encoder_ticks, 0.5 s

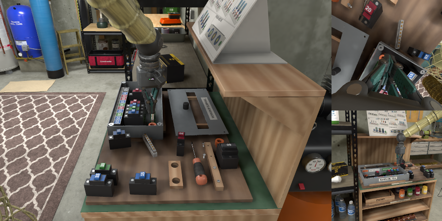R joints 135 21 30 101 -47 -54 -38, 753 -150 137, -1 0 -100, -98 18 1, 0. Torso joints 644. Camera 472 -845 558, 38 77 -50, 90 -44 1
3584,2293,2395,3201,1518,1436,1617,0,644

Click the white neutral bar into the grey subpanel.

3614,2433,2366,3296,1446,1509,1508,24,644
